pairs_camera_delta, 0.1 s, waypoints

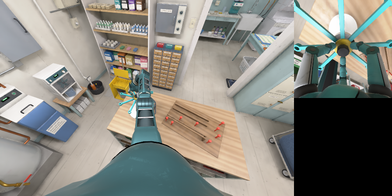R -92 -21 858, 0 62 79, 99 9 -7, 45, tips 0 -31 153, 27 15 153, -27 15 153. Base. Head 3 52. Camera 1713, 0 -62 -79

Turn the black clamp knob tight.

position x=+0 y=+0 z=+0 rotation rx=-0.1 ry=+0.6 rz=+0.3 grip=-12 thumb thumb_x=+0 thumb_y=+7 thumb_z=+0 index index_x=-5 index_y=-3 index_z=+0 middle middle_x=+4 middle_y=-3 middle_z=+0 | base forward=+0 left=+0 turn_left=+0.0 | head pan=-0.9 tilt=-0.1
